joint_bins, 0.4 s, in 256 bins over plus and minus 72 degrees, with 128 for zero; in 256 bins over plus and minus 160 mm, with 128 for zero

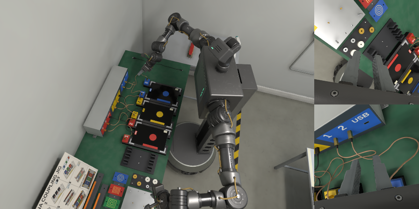R joints 69 63 -101 119 -28 -42 -37, 521 -334 134, 61 12 -78, -27 -89 -35, 22. L joints 110 95 -104 98 -73 17 -65, 409 587 284, 35 -33 -88, 23 -88 42, 22. Torso joints 837. Base. Camera 440 757 1475, -4 -51 -86, -100 0 5

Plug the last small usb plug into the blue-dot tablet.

136 146 128 144 94 148 142 52 128 128 128 128 128 128 128 52 128 128 128 128
